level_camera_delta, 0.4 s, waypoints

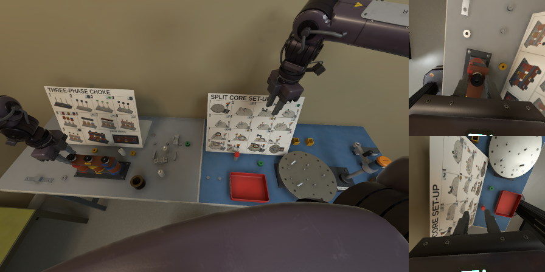R 249 395 400, 0 100 0, 24 0 -97, 33. L -570 578 293, 0 100 0, -6 0 100, 35. Base. Camera 708, 0 82 57, 100 0 0

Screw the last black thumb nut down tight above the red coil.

R500500500 L500500500499405500500
